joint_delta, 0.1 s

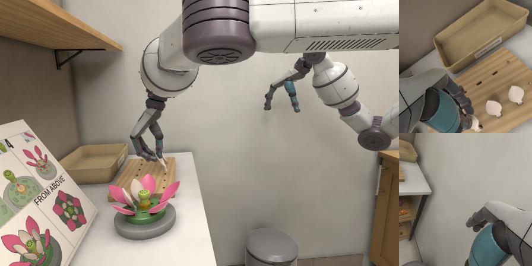R joints 67 20 -25 123 21 -115 35, 684 -113 1021, 0 0 -100, 100 0 0, 119, tips 21 -14 152, 30 130 154, 6 130 155. L joints 119 51 -105 76 78 -75 82, 842 430 893, -21 -28 -94, -54 -76 35, 0, tips 22 -50 152, 34 -67 154, 9 -67 154. Torso joints 437. Base. Camera 110 858 1151, 74 -64 -21, -66 -75 -2

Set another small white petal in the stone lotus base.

R500500500500500500500500t500500500 L502500502499502495497500t501489496i499506498m499506497 B500500500
